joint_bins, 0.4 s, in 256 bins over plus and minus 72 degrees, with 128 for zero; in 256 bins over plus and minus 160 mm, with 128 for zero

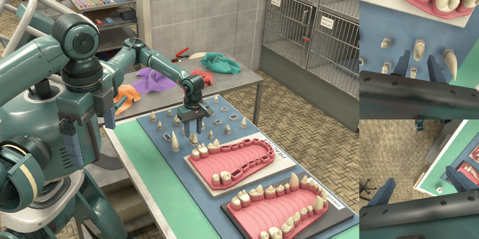R joints 164 38 -116 96 -33 109 -125, 299 -186 477, 0 0 -100, 0 100 0, 110. L joints 100 101 -110 124 -98 82 -19, 293 433 64, 1 0 -100, -69 -72 -1, 38. Torso joints 393. Base. Camera 654 -656 910, -29 77 -57, 94 35 -1

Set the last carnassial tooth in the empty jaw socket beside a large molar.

128 128 128 128 128 128 128 255 124 125 124 126 125 122 130 89 128 128 128 128
